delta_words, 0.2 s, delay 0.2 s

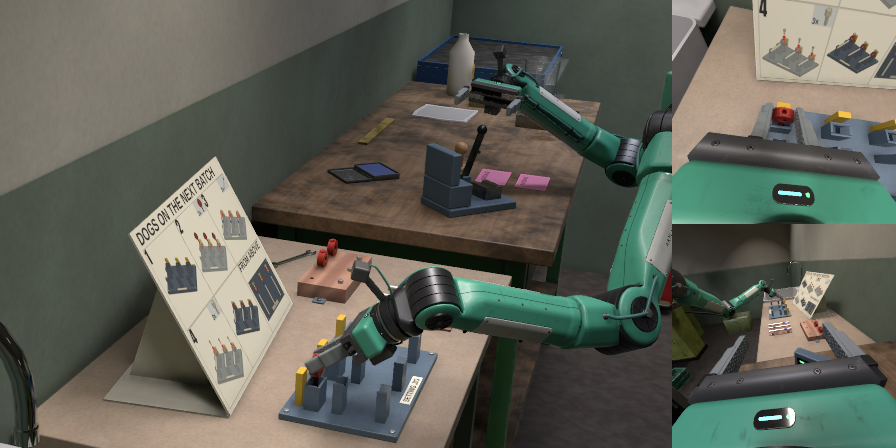R 363 516 2363, -39 7 -92, -92 -7 39, 110. L 16 721 1454, -76 62 22, 29 2 96, 32. Base. Camera 812, 2 33 94, 100 -6 0

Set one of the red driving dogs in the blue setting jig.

R right 0 tipaway 0 L down 18 tipaway 0 close 32 B500500500
